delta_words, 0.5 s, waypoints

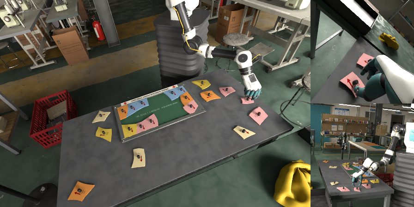R 454 693 656, 0 100 0, 35 0 -94, 19, tips 15 23 124, 15 71 125, 6 44 74, -9 41 66, -21 39 60. Base. Camera 737, -9 72 69, 99 13 0

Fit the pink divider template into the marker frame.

R down 20 away 1 close 13t500509500i500491500m500500500r500500500l501500499 B500500500
